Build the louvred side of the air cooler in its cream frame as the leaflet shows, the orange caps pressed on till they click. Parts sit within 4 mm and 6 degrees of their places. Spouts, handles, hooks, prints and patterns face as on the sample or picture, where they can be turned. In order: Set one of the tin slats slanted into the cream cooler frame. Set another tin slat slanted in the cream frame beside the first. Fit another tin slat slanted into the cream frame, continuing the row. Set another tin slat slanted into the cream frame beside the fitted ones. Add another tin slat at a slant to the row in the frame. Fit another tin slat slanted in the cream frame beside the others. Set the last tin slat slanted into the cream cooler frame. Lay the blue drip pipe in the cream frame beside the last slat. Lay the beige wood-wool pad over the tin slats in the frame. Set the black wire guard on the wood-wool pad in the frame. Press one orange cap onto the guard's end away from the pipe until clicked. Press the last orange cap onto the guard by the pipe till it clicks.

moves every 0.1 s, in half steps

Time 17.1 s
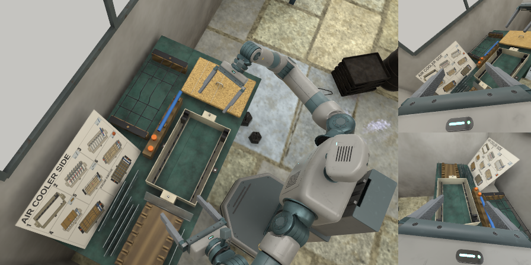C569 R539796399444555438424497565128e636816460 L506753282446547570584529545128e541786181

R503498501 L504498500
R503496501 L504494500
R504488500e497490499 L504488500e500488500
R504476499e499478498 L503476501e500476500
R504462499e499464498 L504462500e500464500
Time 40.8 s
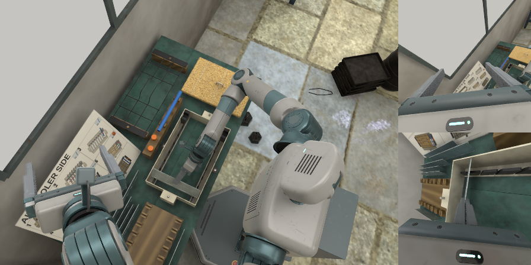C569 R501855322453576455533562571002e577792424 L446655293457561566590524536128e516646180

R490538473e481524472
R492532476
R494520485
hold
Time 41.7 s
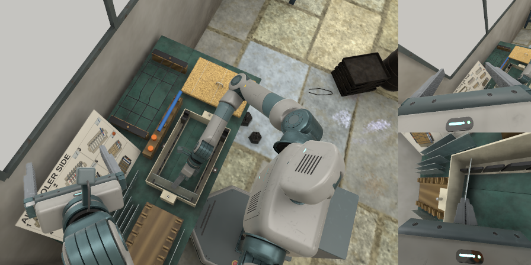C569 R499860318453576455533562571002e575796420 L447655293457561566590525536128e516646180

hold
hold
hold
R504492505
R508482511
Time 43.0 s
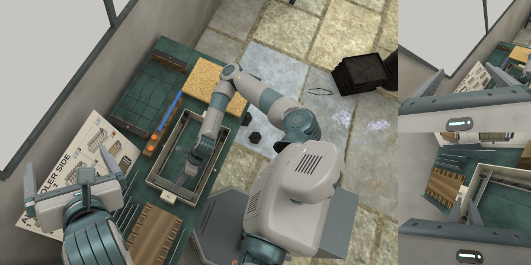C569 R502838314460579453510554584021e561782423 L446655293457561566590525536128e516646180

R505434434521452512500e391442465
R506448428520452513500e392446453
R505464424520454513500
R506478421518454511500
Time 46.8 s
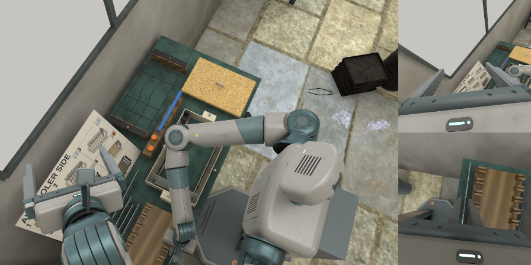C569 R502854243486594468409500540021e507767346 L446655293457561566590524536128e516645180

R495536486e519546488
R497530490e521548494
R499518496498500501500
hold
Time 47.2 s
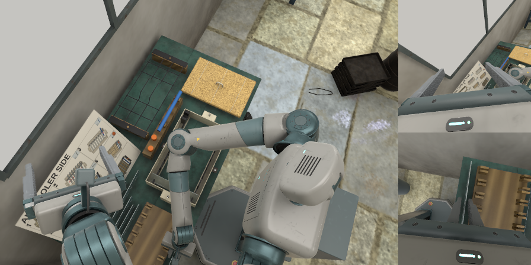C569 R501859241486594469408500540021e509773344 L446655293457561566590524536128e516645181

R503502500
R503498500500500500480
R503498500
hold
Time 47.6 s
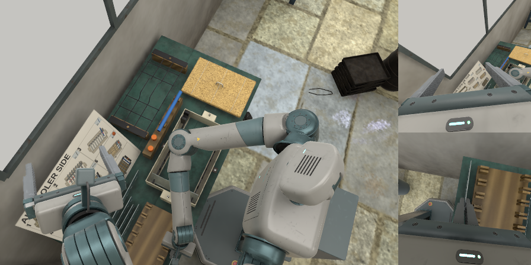C569 R501860241486594468408500540002e510774344 L446655293457561566590524536128e516645180

hold
hold
hold
R503486500
R502472503
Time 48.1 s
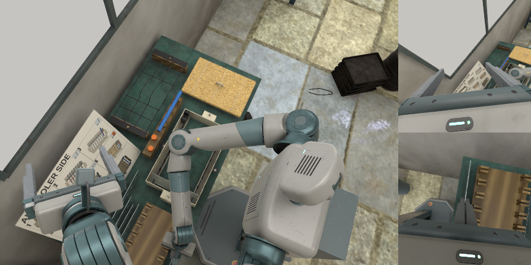C569 R501859241486594468408500540002e510774344 L446655293457561566590524536128e516645180

R502448513497506500500
R504432529493514498500
R507426552488526497500
R510432573484534495500
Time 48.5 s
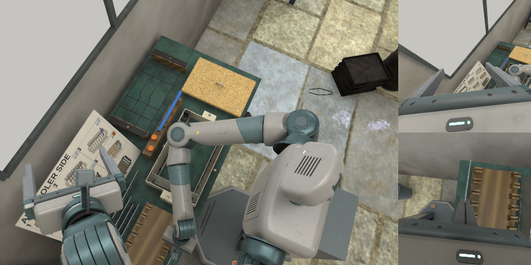C569 R501849246484593466412503548002e509771350 L446655292457561566590524536128e516645180

R511442587482540493500
R509446591480542493500e530512620
R510450593480544493500e536512618
R509450591480544493500
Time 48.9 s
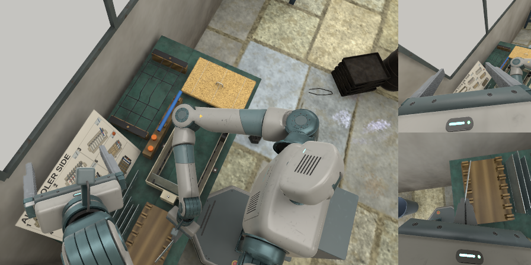C569 R502841260479589460426512566002e513773369 L446655293457561566590524536128e516645180

R511450592481544492500
R510452593481544492500
R508456594480544493500
R509462596481544494500e569520606
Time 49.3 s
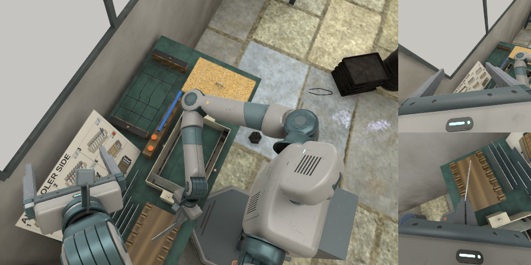C569 R503833275473586456445523580002e522776387 L446655293457561566590524536128e516646180

R511468597481544494500e577518602
R511474597481542494500e583518598
R509484598481542492500e593522597
R507490600480544493500e601522594
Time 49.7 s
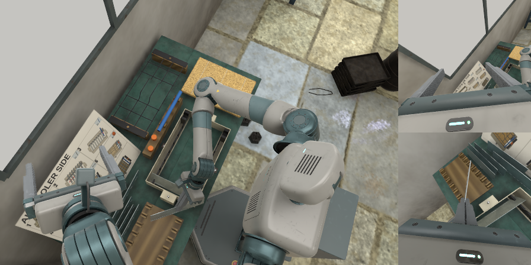C569 R504830291465582455466534588002e535779403 L446655293457561566590524536128e516646180

R509498601480544493500e609520591
R510504603480544493500e615518586
R510512603481544494500e621518581
R511518604482544493500
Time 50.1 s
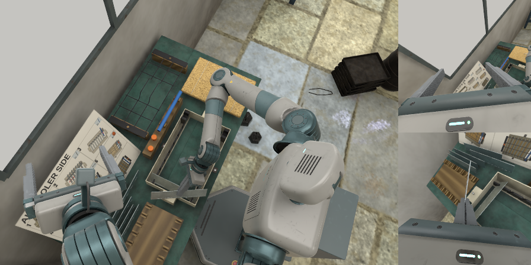C569 R505831307457579455490545589002e552783417 L446655293457561566590524536128e516646180

R511520604481544494500
R509520606480544493500
R509522606480544493500e626494558
R510522603480544493500e617488549
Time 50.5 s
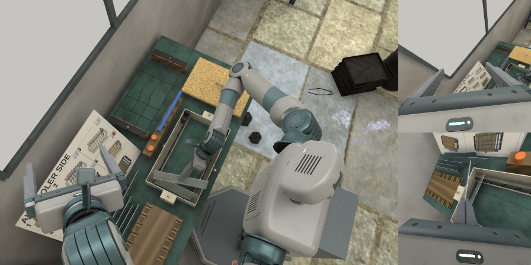C569 R506834324450576458513554583002e573784428 L447655293457561566590524536128e516646180

R508526594482540493500
R507528580484538495500
R505528554489530496500
R503526528492522496500
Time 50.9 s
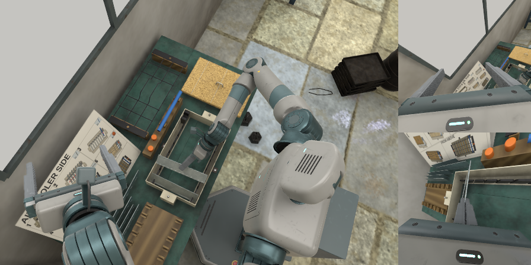C569 R507839336445574462530561573002e589784433 L447655293457561566590525536128e516646180

R502518509
R501510502497506500500
hold
hold
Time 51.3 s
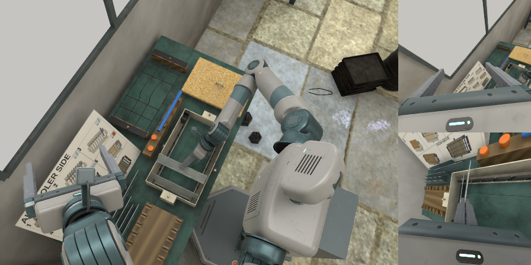C569 R507841337444574463534562571002e592785432 L446655293457561566590524536128e516646180

hold
R502512499
R502526496
R500546493e503518488
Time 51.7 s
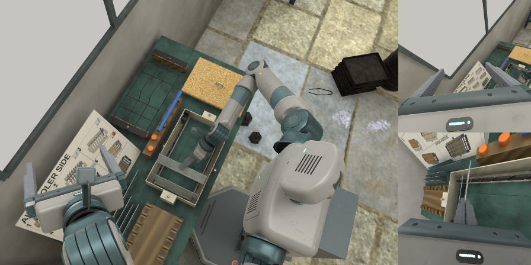C569 R507843336444574463534562571002e592786432 L447655293457561566590525536128e516646180

R500558490
R496560485501500502500e508538474
R494558479e512550466
R491550474e507552462
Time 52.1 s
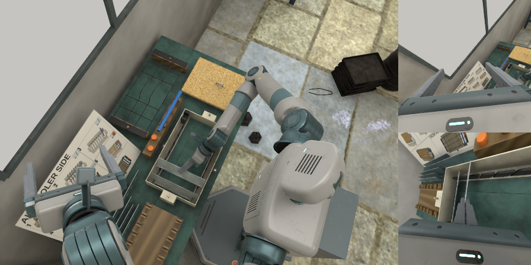C569 R506853334443574463533562571002e593792428 L446655293457561566590525536128e516646180

R490546473e504552459
R490538473e504548462
R492532476e505542464
R494522485
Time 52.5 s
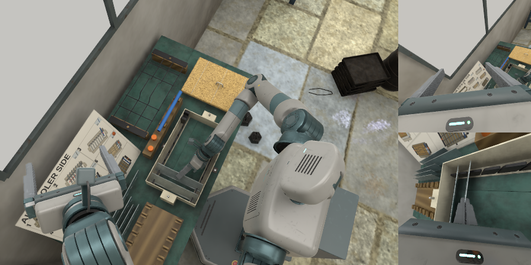C569 R504859330443574463533562571002e594800422 L446655293457561566590524536128e516646180

hold
hold
hold
hold
R502498499500500500512
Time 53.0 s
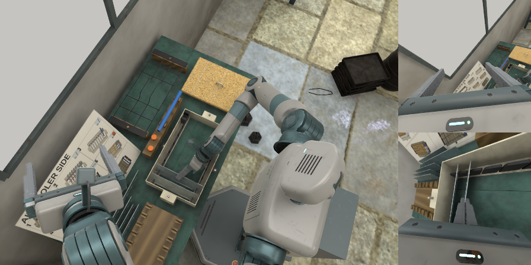C569 R504860329443574463533562571002e595801420 L447655293457561566590525536128e516646180

hold
hold
hold
R505494504
R508484511
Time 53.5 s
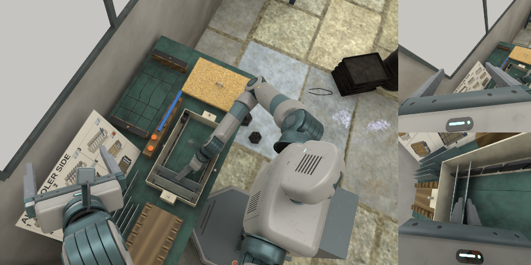C569 R504860329443574463533562571014e595801420 L446655293457561566590524536128e515646180

R510464520501498502500
R509440528503494500500
R498422521507484502500
R482410506512472503500e436434541
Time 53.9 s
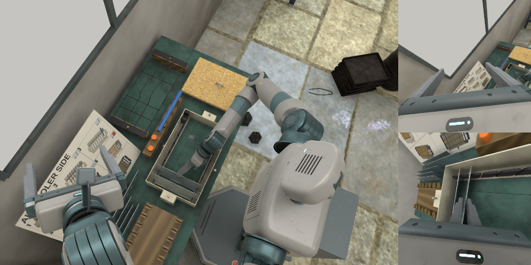C569 R505853333444574463531561573014e595796425 L447655293457561566590525536128e516646180

R465406486516462505507e401430532
R455404476519458506500e382426523
R451408472521456504500e378424514
R447414470521456504500e378422507
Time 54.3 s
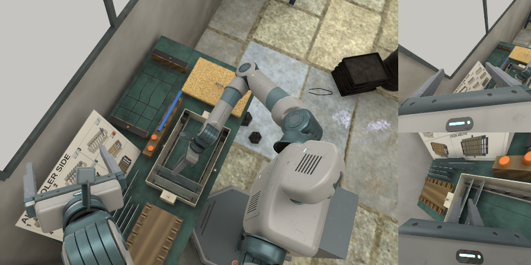C569 R498838331450576459513554583021e579785429 L446655293457561566590525536128e516646180

R446424468521454504500
R440436467521454504500
R438450467522454506500
R431464464520456507500
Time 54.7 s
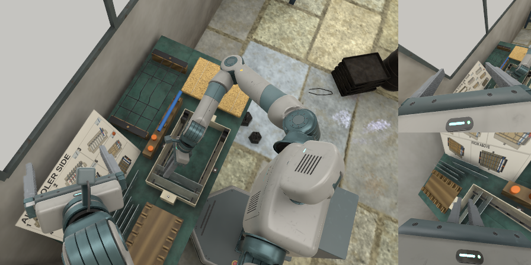C569 R489827326459580456489543590021e560774428 L447655293457561566590525536128e516646180

R427480462519456506500
R421494462519456506500
R417508460521454504500e397452443
R413520458522456506500e398460431
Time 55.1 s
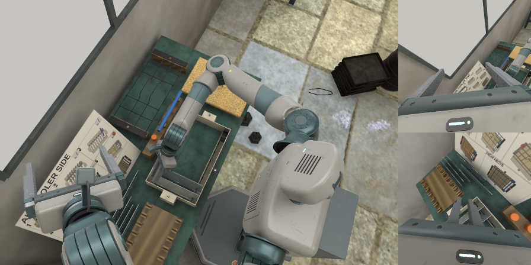C569 R476826319468584456466533588021e543766421 L446655293457561566590525536128e516646180

R410528457522456506500
R410532457520456507500
R409534459520456507500
R409534459520456507500
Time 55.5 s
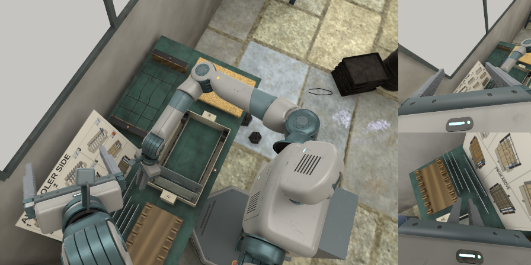C569 R461831312476588459444522580021e528761408 L446655293457561566590525536128e516646180

R409532459520456507500
R409532459520456507500
R409534459520456507500
R410534460522454509500
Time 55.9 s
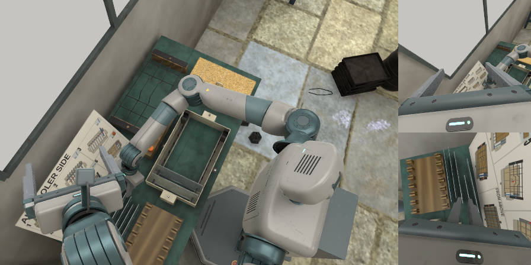C569 R446837306483592464425512566021e516760391 L446655293457561566590524536128e516646180

R417538462520456507500
R432544466520458507500
R452546473518466507500
R474542482514474505500
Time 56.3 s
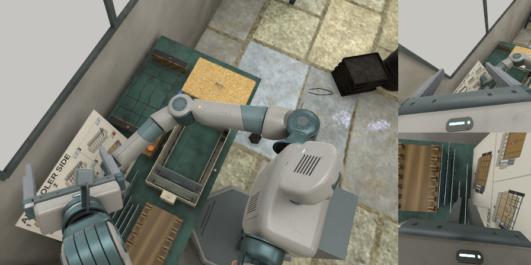C569 R434844300488595470412503547021e508760370 L446655293457561566590524536128e516645180

R490530493508484504500
hold
hold
R503500500
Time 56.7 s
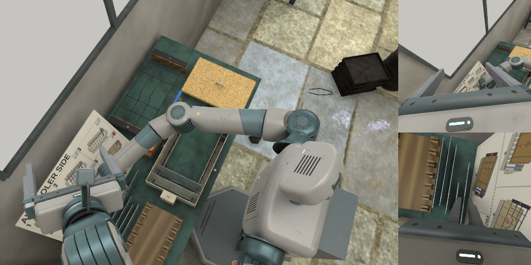C569 R432848299488596473409500540021e507762365 L446655293457561566590524536128e516645180

hold
hold
R502506496
R501514494
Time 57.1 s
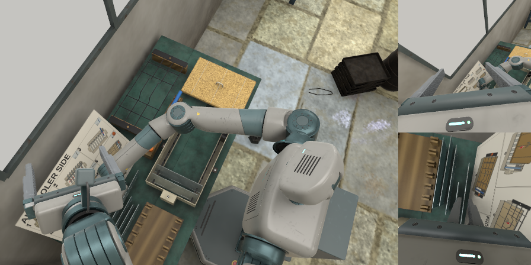C569 R432848298488596473409500541021e507762365 L446655293457561566590524536128e516645180

R498528491
R496536488501500502500
R496544488
R498544487
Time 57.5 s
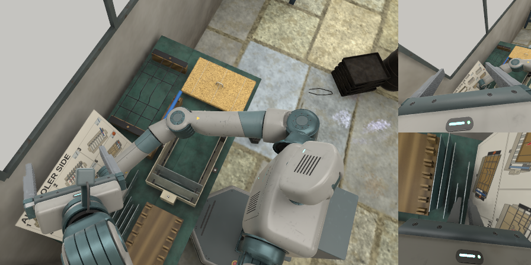C569 R431854296488596473409500540021e508765360 L446655293457561566590524536128e516645180

R499538488
R498528491
R501518494
hold
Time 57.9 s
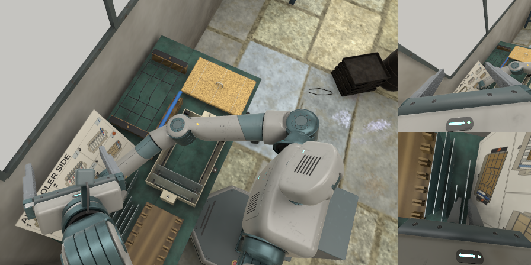C569 R430860295488596473409500540021e508768355 L446655293457561566590524536128e516645180

hold
R503498500500500500480
hold
hold
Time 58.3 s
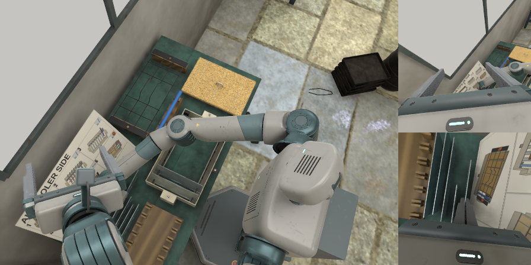C569 R430860295488596473409500540002e508769354 L446655293457561566590524536128e516645180

hold
R504496502
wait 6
R504496502
hold
hold
R504484502
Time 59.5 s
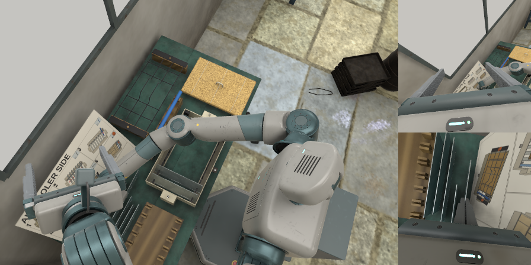C569 R430860295488596473409500540002e508769355 L446655293457561566590524536128e516645180

R504468502
R506440505498502501500
R510418513497506500500
R521406532493516498500
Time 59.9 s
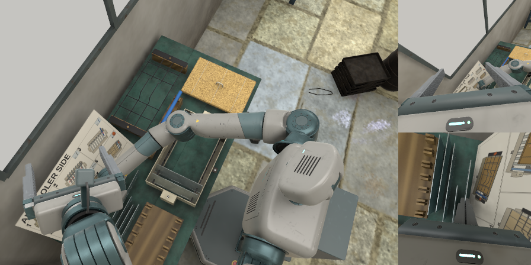C569 R431853295487596473409500541002e507765360 L446655293457561566590524536128e516645180

R531402552486526495500
R543408570482536493500
R548412584480540493500
R551414587478544491500
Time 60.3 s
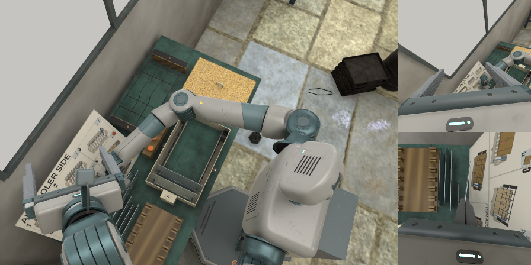C569 R436838305485594468417505556002e511758380 L446655293457561566590524536128e516645180

R552418589478544491500
R553420588478544491500
R554426585478544491500
R560438580478546491500
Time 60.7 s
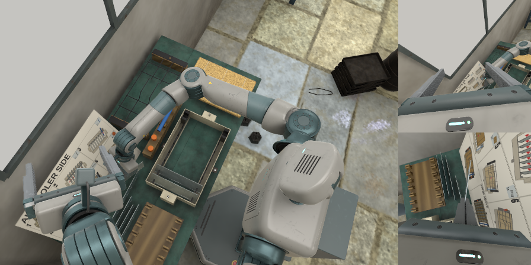C569 R443826319480590462434516573002e520754401 L446655293457561566590524536128e516646180

R568450574478546491500
R578468567478546491500e586500598
R584482559478544491500e590508590
R593500550478544491500e594518582
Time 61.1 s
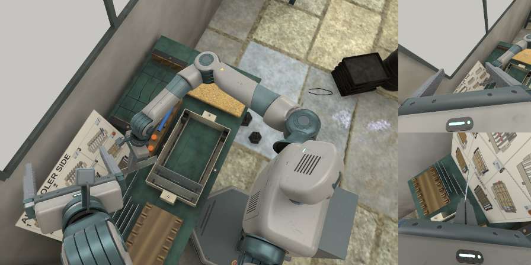C569 R454819330473586458456528585002e534753417 L446655293457561566590524536128e516646180

R600514543478544491500
R606528535478544491500
R611538531480544493500
R614544529480544493500
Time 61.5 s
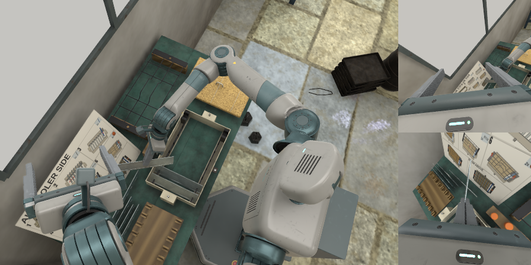C569 R470823336466583455479540589002e551759429 L446655293457561566590524536128e516646180

R616546528480544493500
R616546528478546491500
R614546529478546491500e632552533
R614546529478546491500e638548527
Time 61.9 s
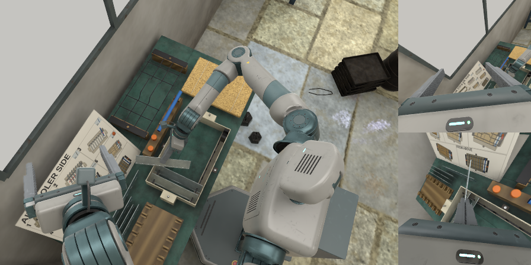C569 R488831341458579456503550586002e571769435 L447655293457561566590524536128e516646180

R614546529480544493500e638542521
R610544527480542493500e636536515
R601540524481538494500e626528508
R579530518486530495500
